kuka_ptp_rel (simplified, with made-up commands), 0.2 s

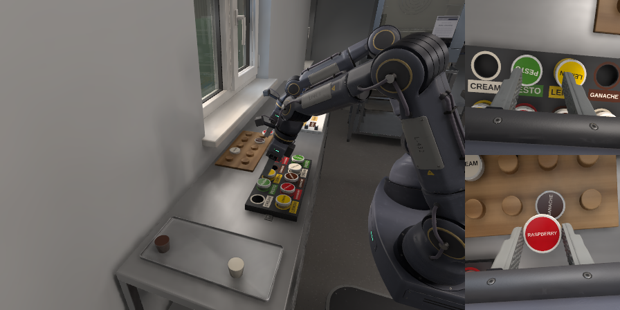R joints 5 29 -4 90 -23 35 3, 590 -302 78, 42 0 -91, 1 -100 0, 46. L joints -37 39 -7 93 -33 45 51, 513 -2 87, 34 0 -94, 0 -100 0, 48. Torso joints 503. Base. Camera 335 729 556, 33 -81 -49, -93 -37 -3

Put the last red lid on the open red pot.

R: PTP_REL {A1 -3.71, A2 -1.46, A3 -1.53, A4 3.96, A5 -1.93, A6 -1.49, A7 4.39}
R: GRIP(43.3)
L: PTP_REL {A1 4.31, A2 -4.87, A3 -0.85, A4 4.91, A5 -0.40, A6 -2.52, A7 -4.46}
